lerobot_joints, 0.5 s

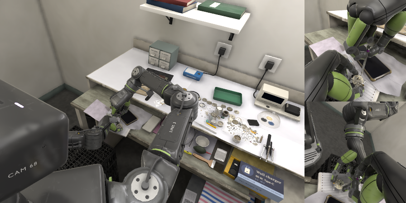R joints 92 41 -102 65 139 -83 -99, 507 -212 896, -1 12 -99, -42 90 11, 0, tips 18 38 106, 19 52 108, 7 45 63, -11 43 56, -22 42 51. L joints 72 -1 -101 88 10 -66 142, 498 -205 835, 26 -65 -72, -96 -27 -10, 14, tips 15 -26 124, 16 -65 126, 6 -44 71, -10 -41 63, -22 -39 58. Torso joints 363. Camera -110 -171 1544, 71 -23 -67, -25 -97 7
{"right_j1.pos": 91.7, "right_j2.pos": 41.5, "right_j3.pos": -101.7, "right_j4.pos": 64.9, "right_j5.pos": 139.5, "right_j6.pos": -83.3, "right_j7.pos": -99.3, "right_grip.pos": 0, "right_thumb_x.pos": 17.9, "right_thumb_y.pos": 37.7, "right_thumb_z.pos": 105.7, "right_index_x.pos": 19.4, "right_index_y.pos": 52.5, "right_index_z.pos": 108.0, "right_middle_x.pos": 6.6, "right_middle_y.pos": 44.6, "right_middle_z.pos": 62.9, "right_ring_x.pos": -10.5, "right_ring_y.pos": 43.1, "right_ring_z.pos": 55.8, "right_little_x.pos": -22.2, "right_little_y.pos": 42.3, "right_little_z.pos": 50.7, "left_j1.pos": 71.6, "left_j2.pos": -1.2, "left_j3.pos": -101.2, "left_j4.pos": 88.1, "left_j5.pos": 10.5, "left_j6.pos": -65.9, "left_j7.pos": 142.2, "left_grip.pos": 14, "left_thumb_x.pos": 15.3, "left_thumb_y.pos": -26.0, "left_thumb_z.pos": 124.1, "left_index_x.pos": 15.7, "left_index_y.pos": -65.4, "left_index_z.pos": 125.5, "left_middle_x.pos": 6.2, "left_middle_y.pos": -43.8, "left_middle_z.pos": 70.8, "left_ring_x.pos": -9.6, "left_ring_y.pos": -40.8, "left_ring_z.pos": 63.0, "left_little_x.pos": -21.5, "left_little_y.pos": -39.1, "left_little_z.pos": 57.5, "t1.pos": 363.2}

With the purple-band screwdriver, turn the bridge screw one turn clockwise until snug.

{"right_j1.pos": 91.4, "right_j2.pos": 41.7, "right_j3.pos": -101.7, "right_j4.pos": 65.0, "right_j5.pos": 139.4, "right_j6.pos": -83.2, "right_j7.pos": -99.5, "right_grip.pos": 0, "right_thumb_x.pos": 18.5, "right_thumb_y.pos": 41.8, "right_thumb_z.pos": 103.7, "right_index_x.pos": 20.4, "right_index_y.pos": 47.5, "right_index_z.pos": 104.9, "right_middle_x.pos": 6.6, "right_middle_y.pos": 44.7, "right_middle_z.pos": 62.8, "right_ring_x.pos": -10.8, "right_ring_y.pos": 43.3, "right_ring_z.pos": 55.7, "right_little_x.pos": -21.7, "right_little_y.pos": 42.3, "right_little_z.pos": 50.6, "left_j1.pos": 71.5, "left_j2.pos": -1.2, "left_j3.pos": -101.2, "left_j4.pos": 88.1, "left_j5.pos": 10.5, "left_j6.pos": -65.9, "left_j7.pos": 142.2, "left_grip.pos": 10, "left_thumb_x.pos": 15.4, "left_thumb_y.pos": -27.7, "left_thumb_z.pos": 123.5, "left_index_x.pos": 15.9, "left_index_y.pos": -63.1, "left_index_z.pos": 125.1, "left_middle_x.pos": 6.1, "left_middle_y.pos": -43.7, "left_middle_z.pos": 70.6, "left_ring_x.pos": -9.7, "left_ring_y.pos": -41.0, "left_ring_z.pos": 63.0, "left_little_x.pos": -21.4, "left_little_y.pos": -39.1, "left_little_z.pos": 57.9, "t1.pos": 363.2}
